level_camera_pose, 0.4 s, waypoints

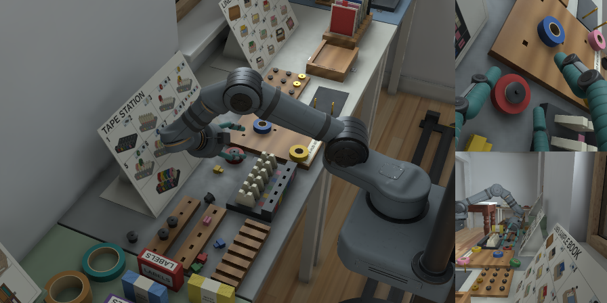R 13 1174 1343, 51 61 61, 40 -80 45, 80. Base. Camera 1232, -1 67 74, 100 1 0
R503793586551561561540420545080 B500500500

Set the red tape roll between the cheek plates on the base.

R503793585556537574523407530080
